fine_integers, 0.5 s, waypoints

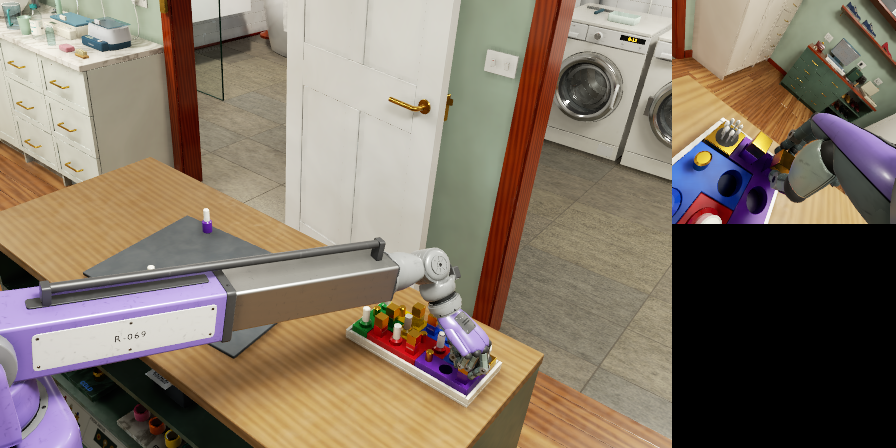R 850 -220 72, 1 1 -100, 20 -98 -1, 20, tips 15 29 122, 24 64 123, 7 65 123, -8 29 65, -17 31 56. Base. Camera 9 -794 982, 55 66 -52, 78 -62 5
85037,-22016,7160,-31188,-3143,-143,2022,1535,2946,12235,2376,6441,12301,651,6496,12268,-819,2853,6472,-1745,3110,5637,0,0,0

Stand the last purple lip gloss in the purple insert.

85033,-22014,7173,-31186,-3142,-140,3116,1512,2407,12211,2370,6976,12302,651,7074,12262,-798,2945,6942,-1700,3096,5799,2,-11,0
